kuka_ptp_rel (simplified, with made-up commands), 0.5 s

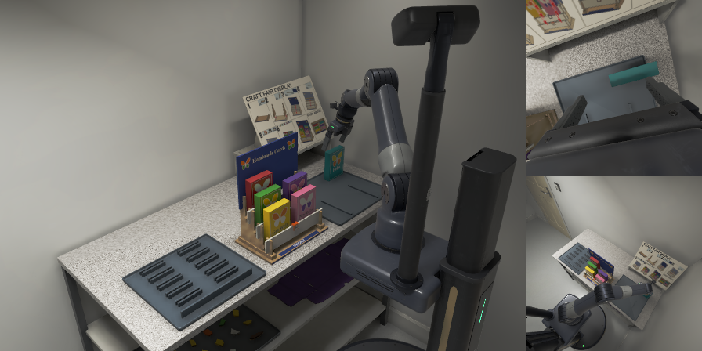R joints 38 52 60 15 53 -45, 587 -346 987, 34 1 -94, 0 -100 -1, 110. Torso joints 548. Base. Camera -543 1163 1821, 64 -62 -46, -70 -71 -2

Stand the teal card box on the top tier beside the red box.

PTP_REL {A1 1.79, A2 7.77, A3 -10.68, A4 -0.03, A5 3.25, A6 -1.03}
